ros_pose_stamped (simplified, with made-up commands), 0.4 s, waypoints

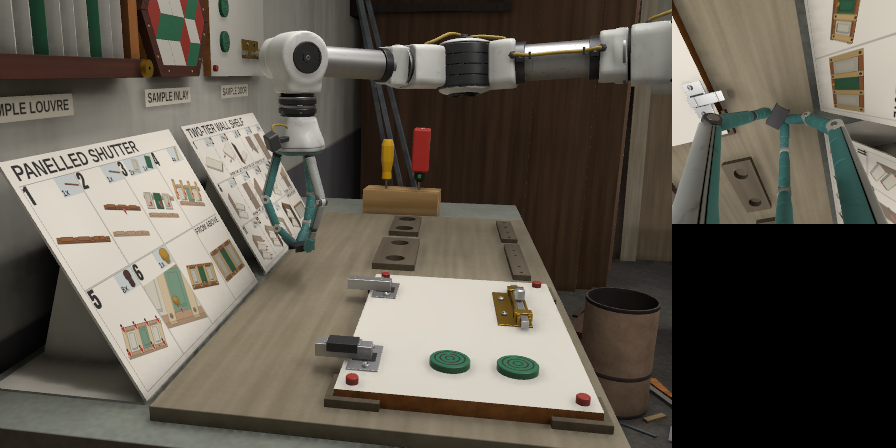R 668 -374 91, 0 0 -100, 27 -96 0, 16, tips 0 -29 200, 6 5 200, -5 4 200. Base. Camera 956 596 360, -33 -91 -23, -94 34 1
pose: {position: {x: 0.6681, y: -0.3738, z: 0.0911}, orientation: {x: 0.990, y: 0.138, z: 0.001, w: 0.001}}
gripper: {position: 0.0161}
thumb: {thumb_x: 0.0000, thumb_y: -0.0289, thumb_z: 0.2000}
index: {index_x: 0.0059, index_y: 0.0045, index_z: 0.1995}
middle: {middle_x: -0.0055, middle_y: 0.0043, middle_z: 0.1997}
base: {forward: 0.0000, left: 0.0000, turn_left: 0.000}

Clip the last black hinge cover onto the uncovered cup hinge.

pose: {position: {x: 0.6098, y: -0.3041, z: 0.0940}, orientation: {x: 0.992, y: -0.125, z: 0.000, w: -0.001}}
gripper: {position: 0.0015}
thumb: {thumb_x: 0.0000, thumb_y: -0.0245, thumb_z: 0.1992}
index: {index_x: 0.0047, index_y: 0.0032, index_z: 0.1996}
middle: {middle_x: -0.0037, middle_y: 0.0013, middle_z: 0.1989}
base: {forward: 0.0000, left: 0.0001, turn_left: 0.000}
